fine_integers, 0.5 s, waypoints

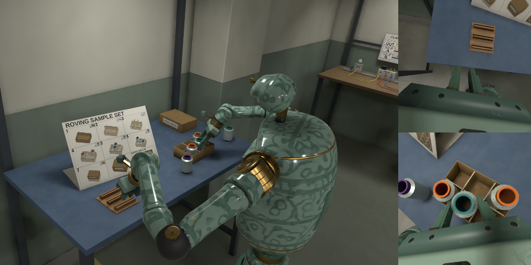R 511 -365 89, 47 30 -83, 53 -85 0, 55. L 490 298 167, 47 -17 -87, -34 -94 0, 18. Base. Camera -125 1135 937, 36 -83 -44, -90 -43 9
51123,-36530,8901,-27454,-7895,-8406,5468,49018,29822,16731,29068,-5136,7706,1788,0,0,0

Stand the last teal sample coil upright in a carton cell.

51158,-36537,7360,-27455,-7889,-8400,6968,49026,29824,16731,29066,-5135,7710,1788,-16,0,0
